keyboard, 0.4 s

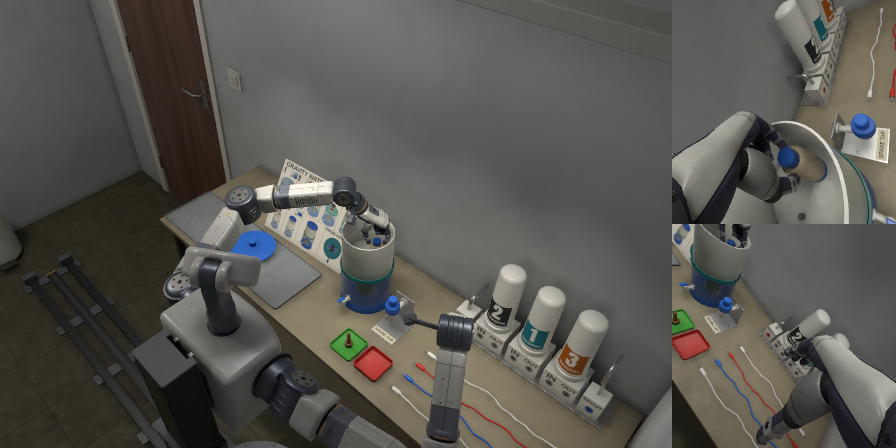R 264 1116 781, 0 100 0, 37 0 93, 96, tips 15 -12 123, 21 106 124, 4 106 125, -13 107 122, -28 104 102. L 121 1224 1268, 0 100 0, -100 0 1, 22, tips 15 -22 124, 15 -74 125, 6 -44 71, -10 -41 62, -22 -40 56. Base. Camera 1519, -1 67 74, 100 1 0

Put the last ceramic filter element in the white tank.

L> a13 r57 w10 q1 x1 thumb 0 1 0 index 0 1 0 middle 0 0 2 ring 0 1 2 little 1 1 4
